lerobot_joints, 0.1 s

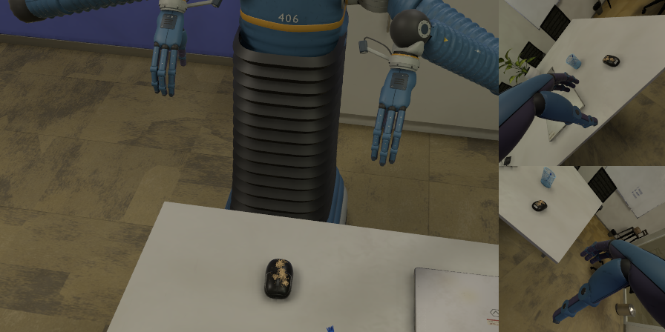R joints 98 54 -65 131 69 -98 70, 600 -200 262, 0 0 -100, 100 0 0, 116, tips 15 -27 139, 23 111 142, 6 111 142, -11 111 137. L joints 76 54 -43 117 62 -96 43, 708 301 232, -1 0 -100, -100 10 1, 98, tips 13 -22 148, 25 -132 133, 5 -137 139, -13 -133 132. Torso joints 224. Camera 2189 267 1203, -79 -14 -59, -19 98 1
{"right_j1.pos": 98.0, "right_j2.pos": 54.3, "right_j3.pos": -64.7, "right_j4.pos": 130.6, "right_j5.pos": 69.1, "right_j6.pos": -98.4, "right_j7.pos": 69.9, "right_grip.pos": 100, "right_thumb_x.pos": 15.0, "right_thumb_y.pos": -27.0, "right_thumb_z.pos": 138.7, "right_index_x.pos": 23.1, "right_index_y.pos": 110.7, "right_index_z.pos": 142.2, "right_middle_x.pos": 6.1, "right_middle_y.pos": 110.9, "right_middle_z.pos": 142.1, "right_ring_x.pos": -10.6, "right_ring_y.pos": 111.5, "right_ring_z.pos": 137.5, "left_j1.pos": 76.1, "left_j2.pos": 53.6, "left_j3.pos": -42.7, "left_j4.pos": 116.6, "left_j5.pos": 61.9, "left_j6.pos": -95.7, "left_j7.pos": 42.7, "left_grip.pos": 84, "left_thumb_x.pos": 13.4, "left_thumb_y.pos": -21.7, "left_thumb_z.pos": 147.5, "left_index_x.pos": 24.7, "left_index_y.pos": -132.4, "left_index_z.pos": 133.4, "left_middle_x.pos": 5.4, "left_middle_y.pos": -137.2, "left_middle_z.pos": 139.3, "left_ring_x.pos": -12.8, "left_ring_y.pos": -133.4, "left_ring_z.pos": 132.5, "t1.pos": 224.4}

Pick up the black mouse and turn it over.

{"right_j1.pos": 98.0, "right_j2.pos": 54.3, "right_j3.pos": -64.6, "right_j4.pos": 130.6, "right_j5.pos": 69.1, "right_j6.pos": -98.4, "right_j7.pos": 69.9, "right_grip.pos": 100, "right_thumb_x.pos": 15.0, "right_thumb_y.pos": -27.0, "right_thumb_z.pos": 138.7, "right_index_x.pos": 23.1, "right_index_y.pos": 110.7, "right_index_z.pos": 142.2, "right_middle_x.pos": 6.1, "right_middle_y.pos": 110.9, "right_middle_z.pos": 142.1, "right_ring_x.pos": -10.6, "right_ring_y.pos": 111.5, "right_ring_z.pos": 137.5, "left_j1.pos": 75.6, "left_j2.pos": 51.1, "left_j3.pos": -43.3, "left_j4.pos": 112.1, "left_j5.pos": 64.3, "left_j6.pos": -91.4, "left_j7.pos": 33.2, "left_grip.pos": 80, "left_thumb_x.pos": 14.4, "left_thumb_y.pos": -27.7, "left_thumb_z.pos": 147.5, "left_index_x.pos": 24.8, "left_index_y.pos": -132.5, "left_index_z.pos": 133.3, "left_middle_x.pos": 5.4, "left_middle_y.pos": -136.5, "left_middle_z.pos": 139.0, "left_ring_x.pos": -12.8, "left_ring_y.pos": -133.4, "left_ring_z.pos": 132.5, "t1.pos": 224.4}
